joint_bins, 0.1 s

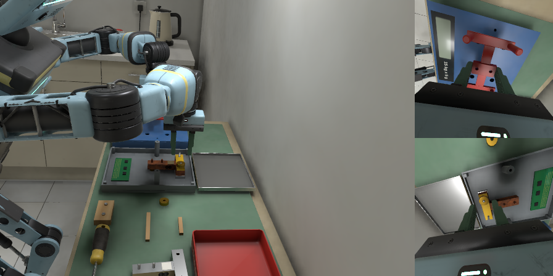R joints 130 14 -97 79 -80 86 156, 558 -35 912, 0 1 -100, -100 2 0, 36. L joints 125 56 -89 112 -86 93 -35, 482 271 916, 1 0 -100, 100 -1 1, 50. Torso joints 355. Base. Camera 465 -927 1393, 16 89 -43, 99 -14 9

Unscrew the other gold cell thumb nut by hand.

128 128 128 127 128 128 130 84 128 128 128 128 128 128 128 92 128 128 128 128
